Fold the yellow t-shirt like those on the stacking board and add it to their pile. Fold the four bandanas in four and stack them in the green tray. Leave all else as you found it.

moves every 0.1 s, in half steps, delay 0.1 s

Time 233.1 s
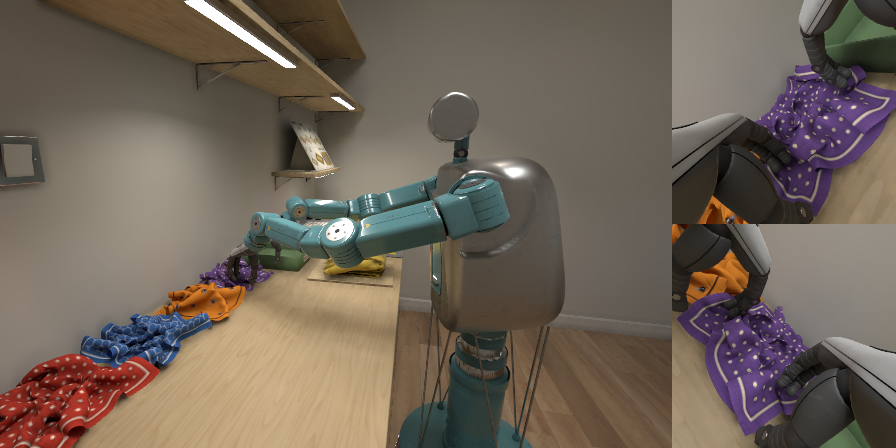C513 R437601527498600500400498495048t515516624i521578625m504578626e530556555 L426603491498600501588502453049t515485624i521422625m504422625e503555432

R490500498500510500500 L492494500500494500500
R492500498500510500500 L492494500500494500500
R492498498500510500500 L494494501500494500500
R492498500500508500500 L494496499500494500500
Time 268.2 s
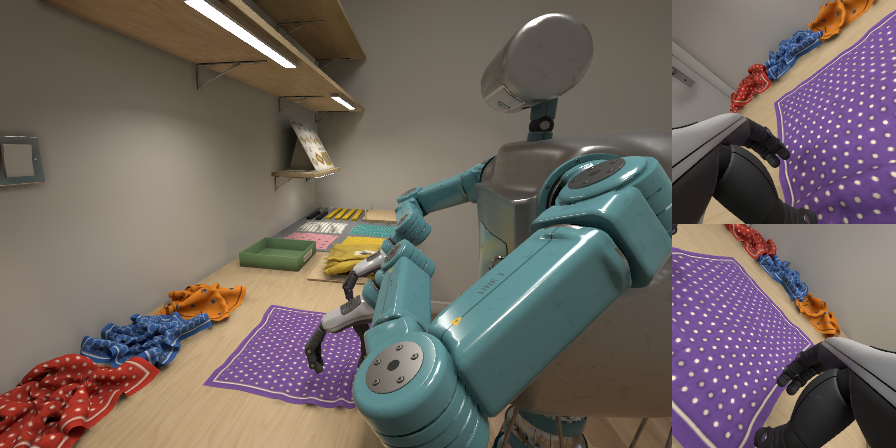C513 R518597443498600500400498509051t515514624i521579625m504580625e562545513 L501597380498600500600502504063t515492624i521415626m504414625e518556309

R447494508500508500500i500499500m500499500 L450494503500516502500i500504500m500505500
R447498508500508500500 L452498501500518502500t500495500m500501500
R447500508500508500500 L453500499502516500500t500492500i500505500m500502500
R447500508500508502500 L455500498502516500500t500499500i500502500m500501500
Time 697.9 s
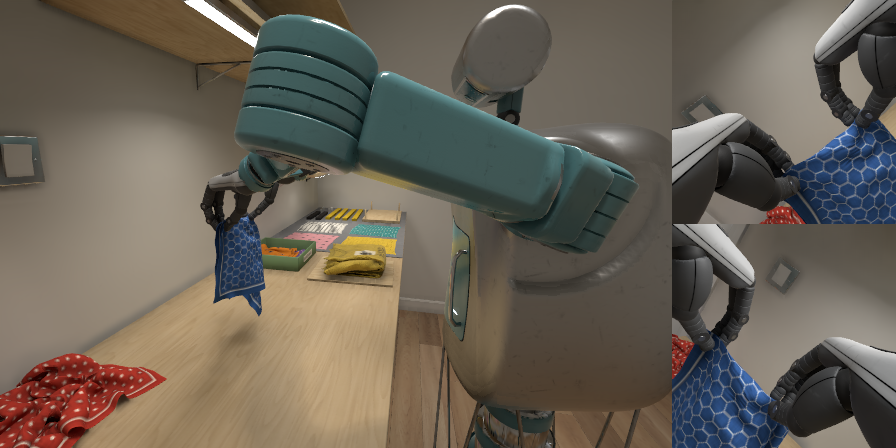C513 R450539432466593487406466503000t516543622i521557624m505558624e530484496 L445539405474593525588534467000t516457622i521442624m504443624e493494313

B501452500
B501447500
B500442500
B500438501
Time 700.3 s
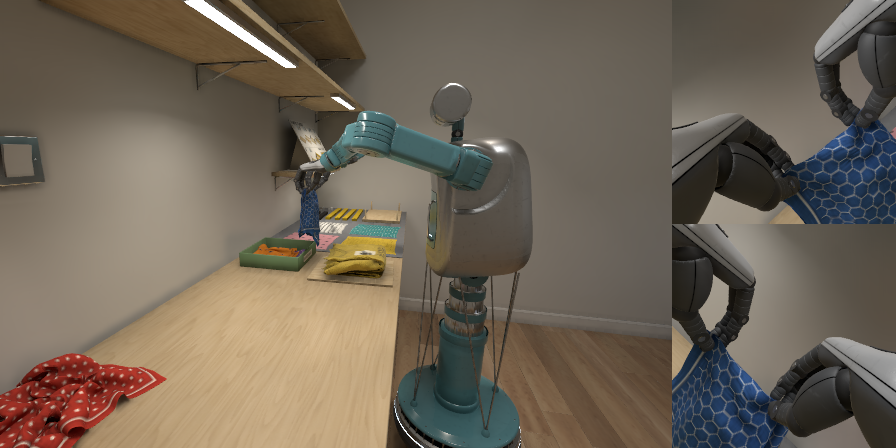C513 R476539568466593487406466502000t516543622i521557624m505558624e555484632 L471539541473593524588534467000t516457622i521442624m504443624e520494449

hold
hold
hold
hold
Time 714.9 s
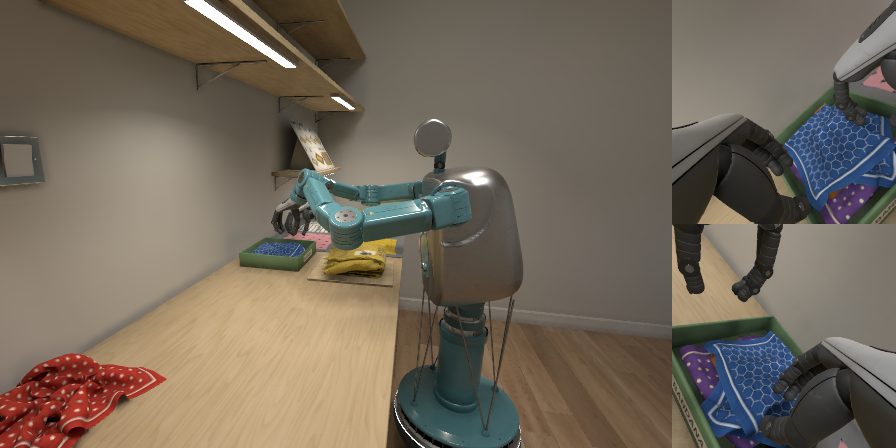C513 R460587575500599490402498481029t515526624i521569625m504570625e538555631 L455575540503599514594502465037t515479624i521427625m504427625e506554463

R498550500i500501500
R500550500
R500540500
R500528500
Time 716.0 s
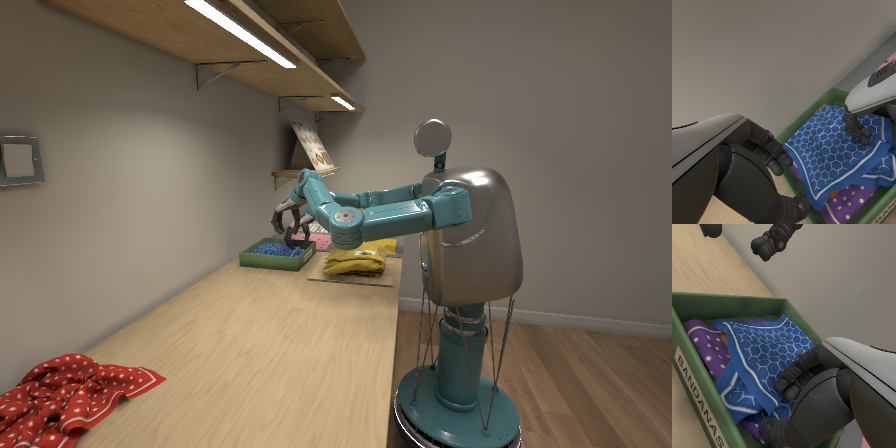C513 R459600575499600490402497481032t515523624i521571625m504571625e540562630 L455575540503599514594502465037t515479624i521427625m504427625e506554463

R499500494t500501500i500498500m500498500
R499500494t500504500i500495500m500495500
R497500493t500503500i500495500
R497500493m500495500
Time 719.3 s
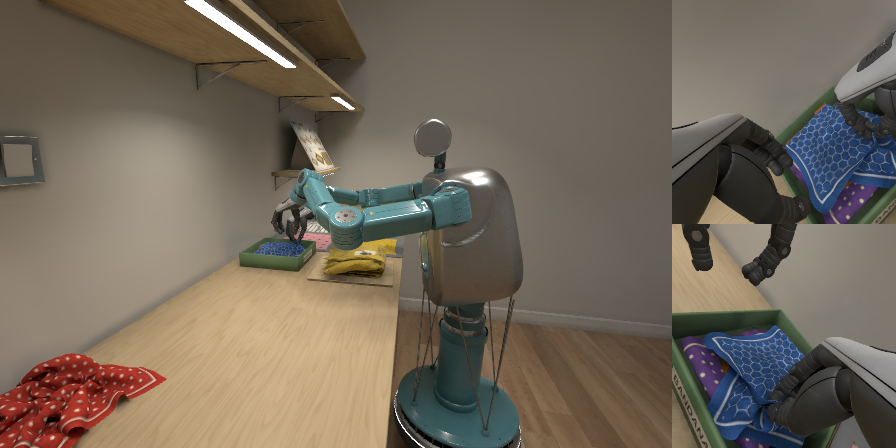C513 R458592574499600490402497481000t515540623i521554625m504552623e538558629 L455575540503599514594502465037t515479624i521427625m504427625e506554463

R497466503i500490496
R499468504
R500476502
R498484500
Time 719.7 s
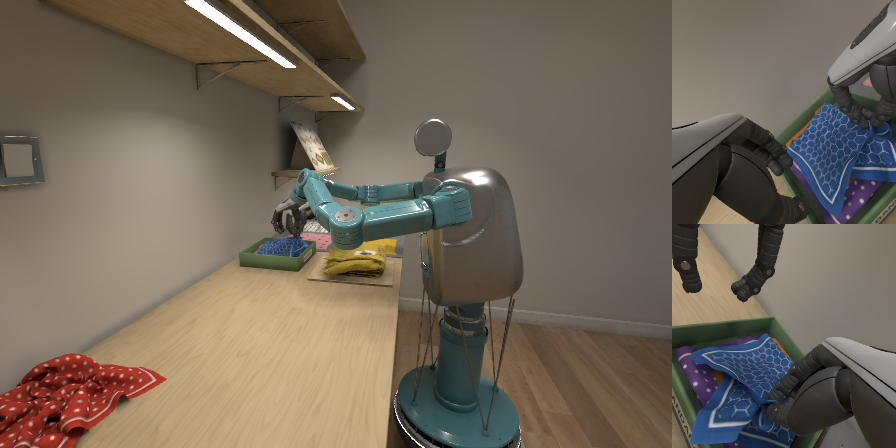C513 R458586574499600490402497481000t515540624i521554625m504551624e537554629 L455575540503599514594502465037t515479624i521427625m504427625e506554463

R498492500t501511496m500499500
hold
hold
hold
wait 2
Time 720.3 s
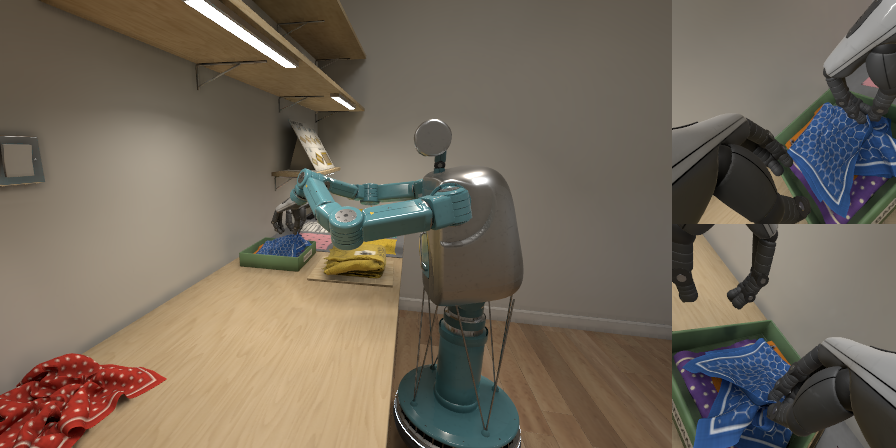C513 R458584574499600490402497481000t515540623i522554625m504551624e537553629 L455575540503599514594502465037t515479624i521427625m504427625e506554463

L501504502500496500500t500497500i500503500m500504500
L501508506500490500500t500498500i500501500m500501500
L501514513500484500500t500493499i500504499m500502499
L501518515502478500500t500498500i500502500m500502500e498502516
L502524519502472500500t500497500i500502500m500502500
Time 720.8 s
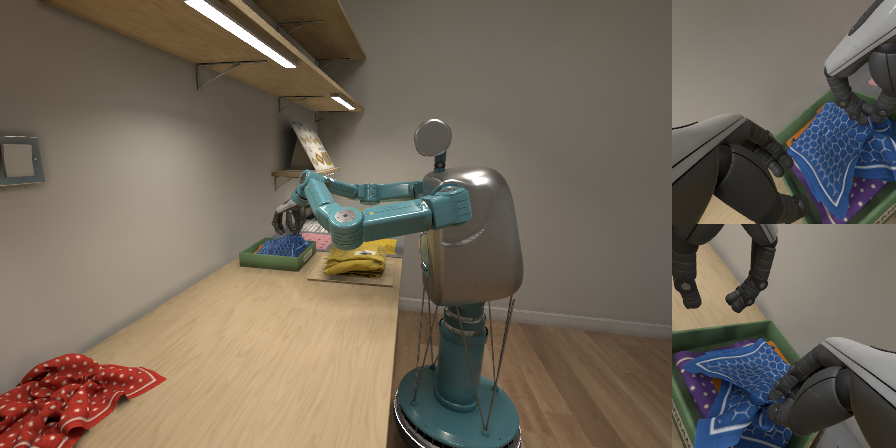C513 R458584574499600490402497481000t515540623i522554625m504551624e537553629 L455576542502599514596502471032t515476624i521429625m504429625e506554465

L504528519502468500500t500501501i500499501
L504534519502466500500t500498500i500501500
L502536517502466500500t500493498i500504499m500502499
L503536513502466500500t500501500i500501500m500501500
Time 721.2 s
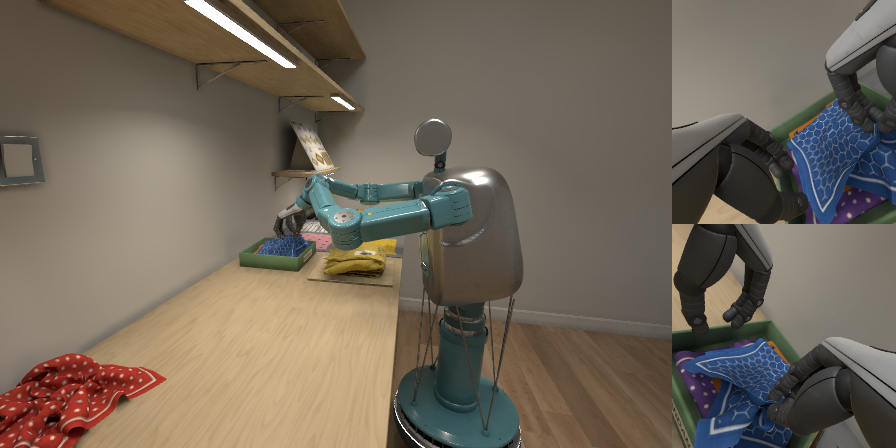C513 R458584574499600490402497481000t515540623i522554625m504551624e537553629 L455582546498599516600503493029t515474624i521430625m504431625e505557470

L504536511502466500500
L504538509502466500500m500499501
L503540507500470500500
L503542503500480500500
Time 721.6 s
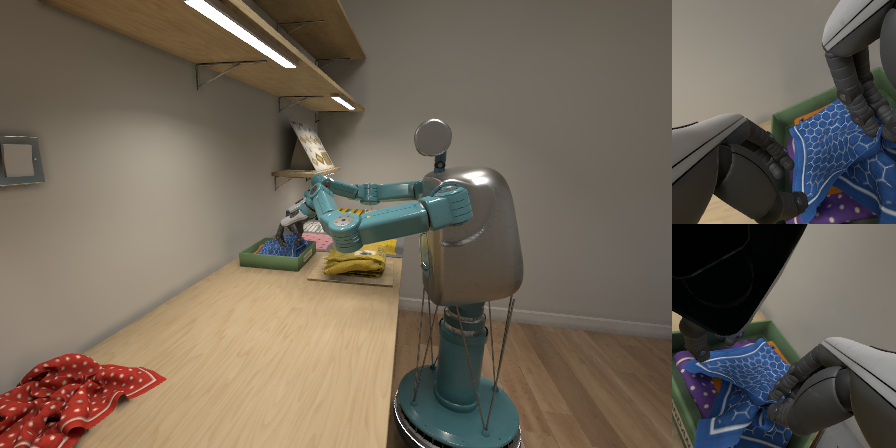C513 R458584574499600490402498481000t515540623i522554625m504551624e537553629 L455590548494598517598503518028t515475624i521432625m504432625e506561477

L502544500e503516503
L502540499
L502536499
L502526499
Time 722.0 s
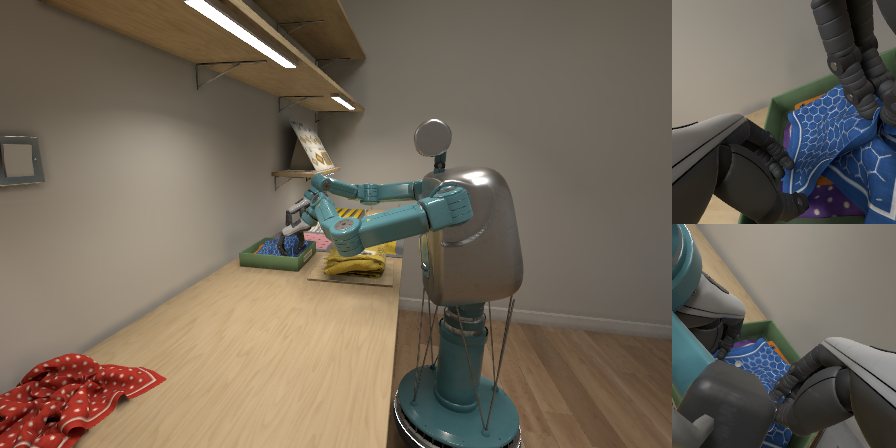C513 R458584574499600490402497481000t515540623i522554625m504551624e537553629 L456598548493598516596503527029t515475624i521432625m504431625e507564479

L502516499
hold
L500502500
hold
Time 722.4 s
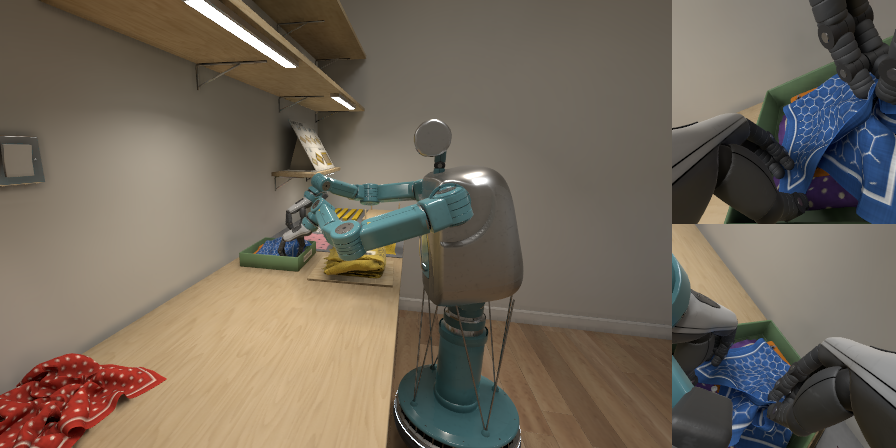C513 R458584574499600490402497481000t515540623i522554625m504551624e537553629 L456602548493598516596503526029t515475624i521432625m504431625e508566478

hold
L500502500t500497500i500501500m500501500
L500504500t500492498i500505499m500503499
L500504500t501487497i500508498m500505498
L500504500t501488497i500508498
Lm500503499
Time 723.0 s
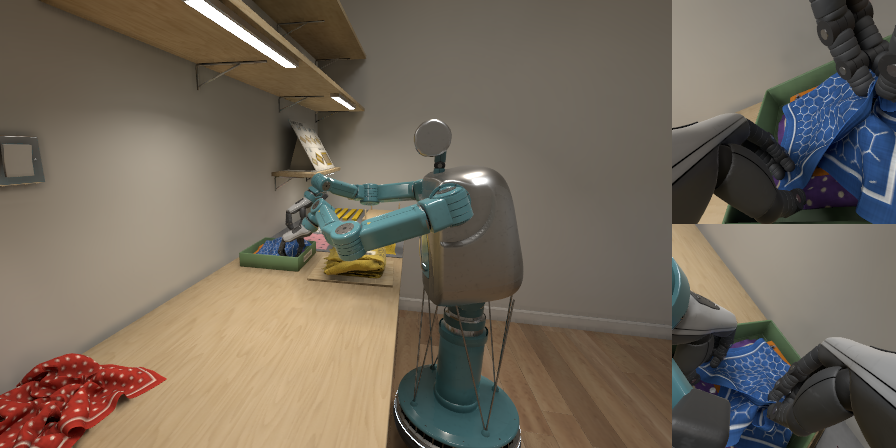C513 R458584574499600490402497481000t515540623i522554625m504551624e537553629 L456603548493598516596503526019t516468623i521436624m504434625e508567478

Lt500495499i500503499m500502500
Li500502500m500502500
Lt500498500i500502500m500502500
Lt500498500i500502500m500502500
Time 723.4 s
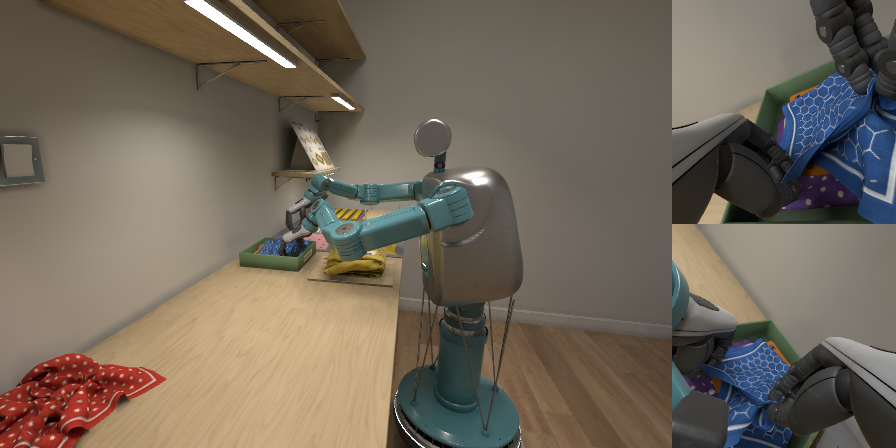C513 R458584574499600490402497481000t515540623i522554625m504551624e537553629 L456603548493598516596503526006t516460621i521441623m504437624e508567478

Lt500497500i500502500m500503500
Li500502500
Lt500497500i500503500m500503500
Lt500497499
Lt500496499i500504499m500503500
Li500504499
Lt500495499
Li500505498m500502499
Lt500494498m500503499
hold
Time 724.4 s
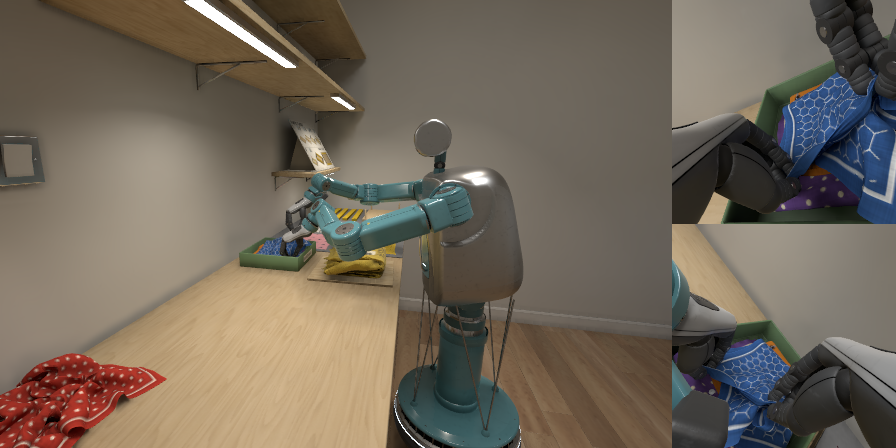C513 R458584574499600490402497481000t515540623i522554625m504551624e537553629 L456603548493598516596503526000t516458622i521443624m504443624e508567478

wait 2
L498494500500506500500i499506499
L497486497500510500500
L495476495500518502500
L495472495500524502500t500493498i500506498
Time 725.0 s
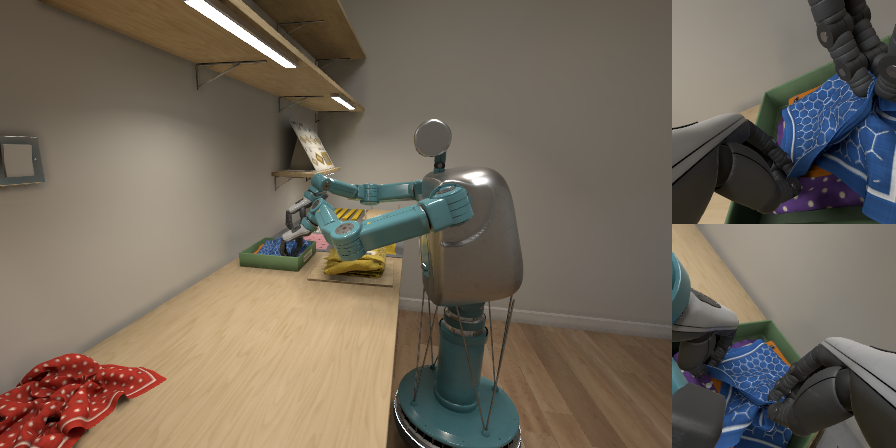C513 R458584574499600490402497481000t515540623i522554625m504551624e537553629 L456602548493598516597503524000t516459622i521444624m504444624e508566477

L493468494500526502500m500502500
L491466494500526502500
L491466494500526502500t500492497m500503499
L493470494500526500500t500491497i499506498
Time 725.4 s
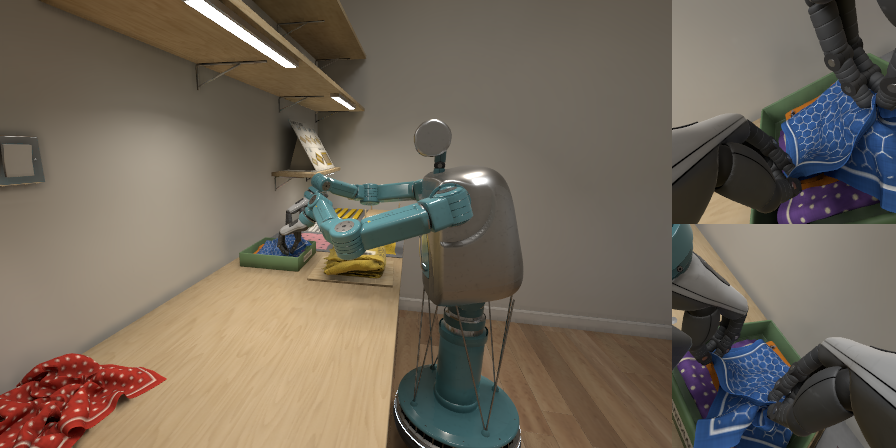C513 R458584574499600490402497481000t515540623i522554625m504550624e537553629 L455596547495598517600505505000t516459623i521444625m504444625e507563472

L493474494500522500500
L495480497502514500500
L499490498502506500500i500507497
L500498500500502500500
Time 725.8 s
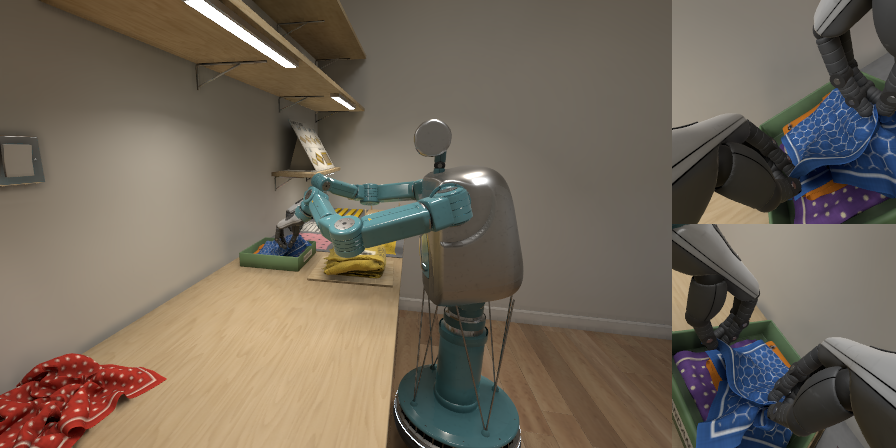C513 R458584574499600490402497481000t514541623i522554625m504550624e537553629 L453590546497598518599505490000t516459623i520444625m504444624e507561468

Lm501503499
hold
hold
Lm500503499
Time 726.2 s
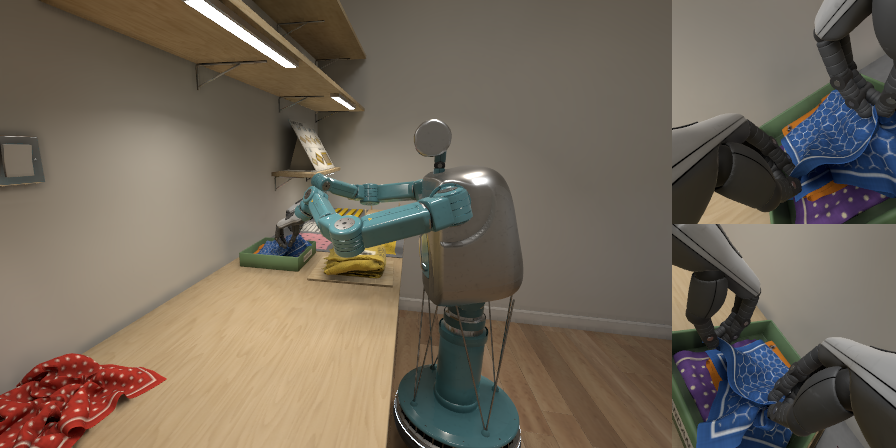C513 R458584574499600490402497481000t514541623i522554625m504550624e537553629 L453590546497598518599505489000t517459623i521444625m505444625e506561468

R502502500
R502506500
R504514501
R506522501
R506526501
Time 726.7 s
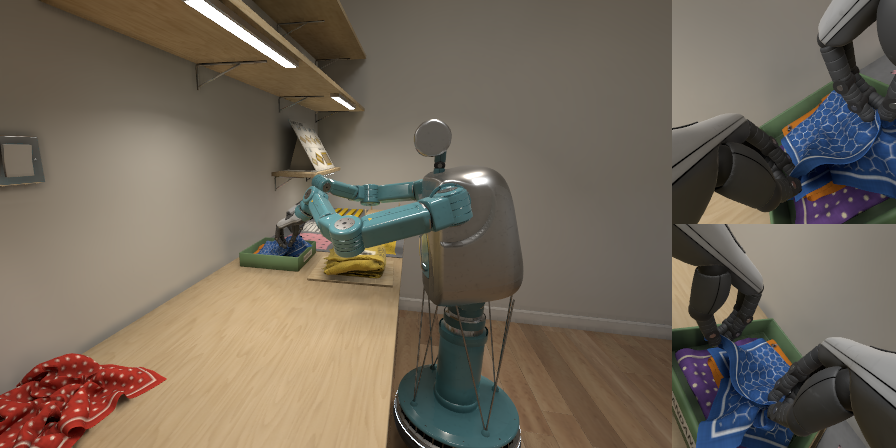C513 R458586574499600490402497481000t514541623i522554625m504550624e537554629 L453590546497598518599505489000t517459623i521444625m504444625e506561468

R506526501
R506522501
R504518501
R502512500
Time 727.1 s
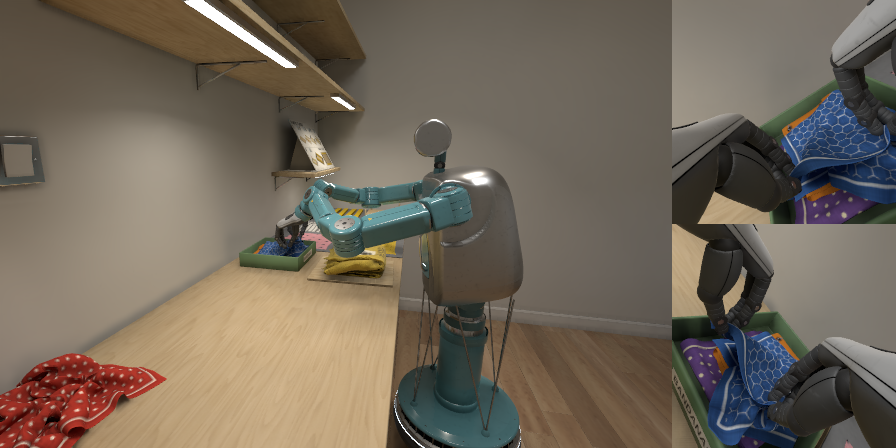C513 R459591575499600490402497481000t514541623i522554625m504550624e538557630 L453590546497598518599505489000t517459623i521444625m504444625e506561468

hold
hold
hold
R500494502500502502500 L498494500500504502500
R498484501499504504500 L496488499500506502500
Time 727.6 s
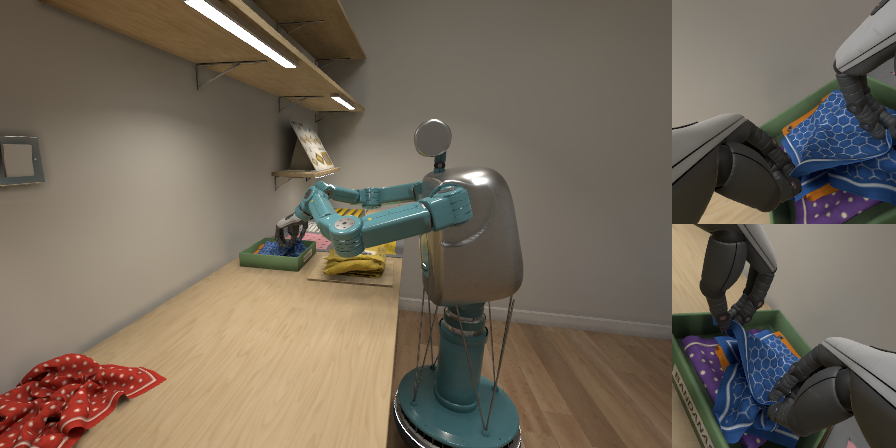C513 R459592575499600490402497481000t514541623i522554625m504550624e539558630 L453590546497598518599505489000t517459623i521444625m504444625e506561468

R495474503497508503500 L494478501501510504500e496482491
R491464504497514505500 L492470500501514504500e496478491
R488456505496516507500 L487460501501518506500
R488448505494518509500 L485454501500520508500
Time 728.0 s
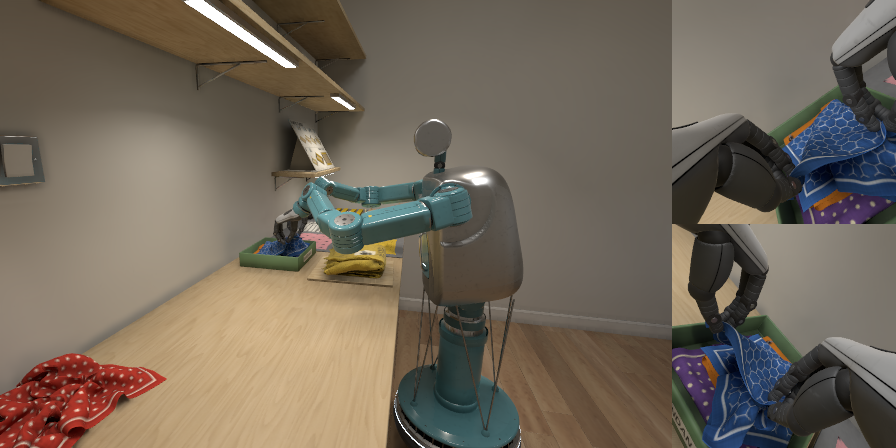C513 R458585575495599489401493488000t514541623i522554625m504550624e539556631 L452585546496598518598508481000t517459623i521444625m504444625e506558467

R486446507493520511500 L485450501500522508500
R484446506493520511500 L484448500500520508500
R485448505497514512500 L483450502502514511500
R483448504501506513500e494474499 L483450504503506513500
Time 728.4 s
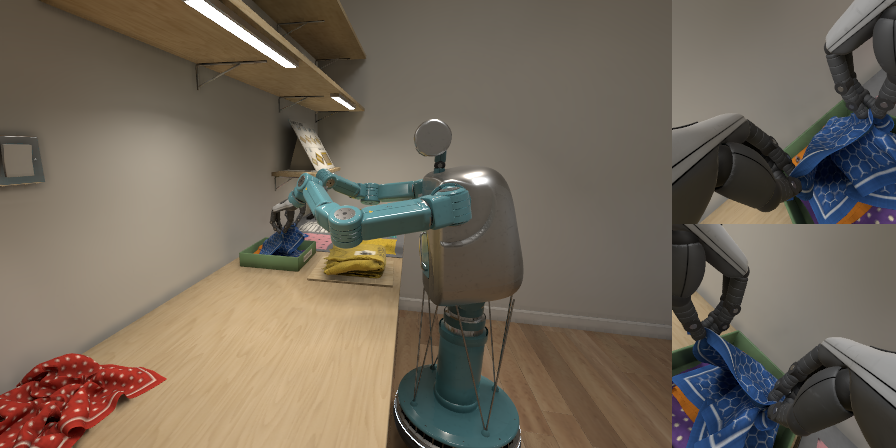C513 R455574577486598485401486502000t514541623i522554625m504550624e538553631 L448574546492598519593514467000t517459623i521444625m504444625e505553465

R481448504503502515500e494472499 L478450505503502515500
R478448505503500515500 L478448505503500515500
R476450505504500517500 L478450505504500517500
R478450505504500517500 L478448505504500517500
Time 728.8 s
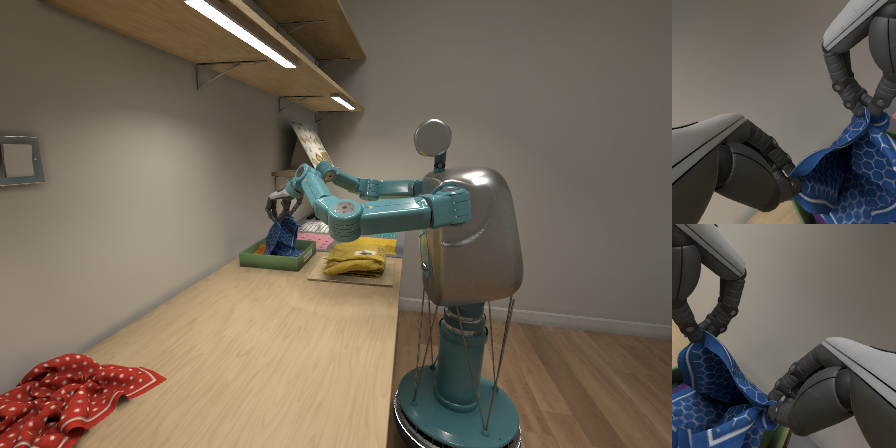C513 R450563578476596487403476503000t514541623i522554625m504550624e537548630 L444564547482596521591524466000t517459623i521444625m504444625e504549466

R483450502504500517500 L483448504504500517500
R487446501502500517500 L487446503504500517500
R494444501504500517500 L496446501504500517500e499478494
R500444500504500519500 L500444500504500517500
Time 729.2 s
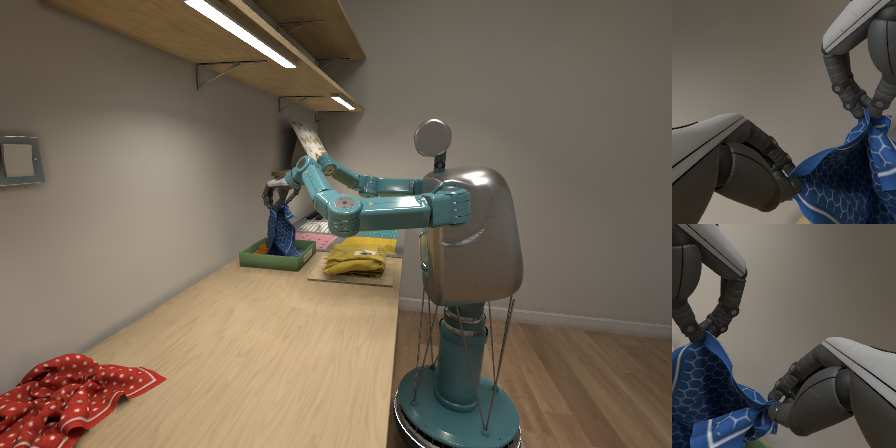C513 R446552578464593490407464503000t514541623i522554625m504550624e536544629 L440552548470592524587536466000t517459623i521444625m504444625e504546467

R504444501504500519500 L502444499504500519500
R504446501504500519500 L502446499503500521500
R502446499504500519500 L502444499503500521500
R502446499503500521500e503482507 L502444500506500520500
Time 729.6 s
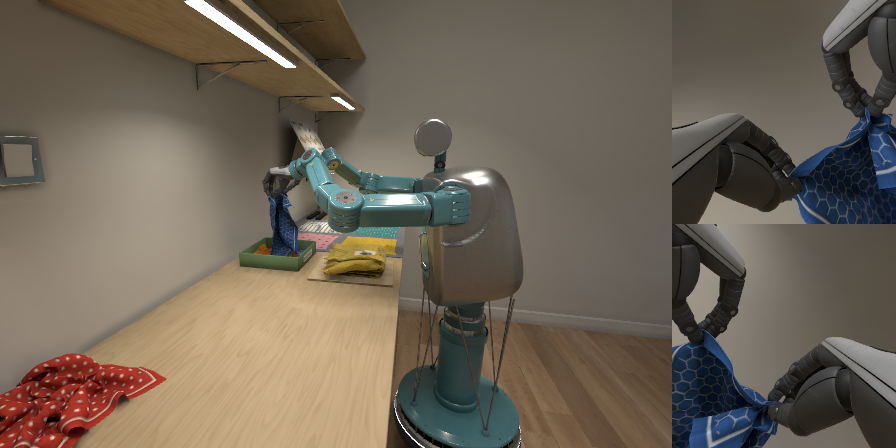C513 R446541578451587493413451502000t514541623i522554625m504550624e537542631 L440541548458587526581549467000t517459623i521444625m504444625e504542465

R502450499504500519500 L504452501504500517500
R502460500505500515500 L502460500503500513500
R500470500502500511500 L500470500502500511500
R500480500501500506500 L502480500502500509500
